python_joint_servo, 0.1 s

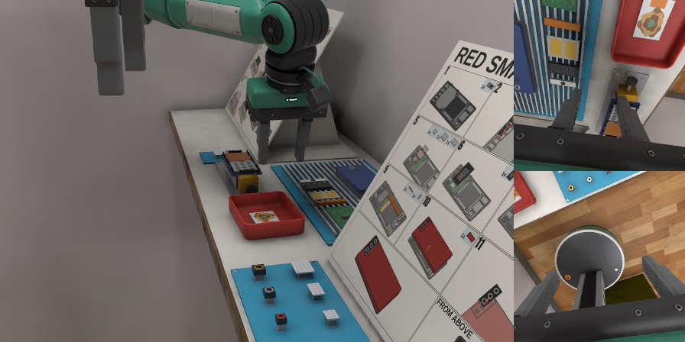R joints 50 43 -74 133 -120 100 -96, 368 -146 256, 0 0 -100, 0 -100 0, 110. L joints 35 23 -60 85 33 -101 -29, 536 170 71, -6 27 -96, -98 -20 0, 47. Torso joints 846. Camera 482 -724 356, 2 94 -33, 100 -2 0
right.servo_j([0.874, 0.748, -1.298, 2.329, -2.090, 1.742, -1.676])
right.gripper.move(0.110)
left.servo_j([0.619, 0.395, -1.049, 1.487, 0.583, -1.769, -0.513])
left.gripper.move(0.047)
torso.move(0.846)

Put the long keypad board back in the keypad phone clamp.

left.servo_j([0.662, 0.314, -1.039, 1.384, 0.616, -1.685, -0.531])
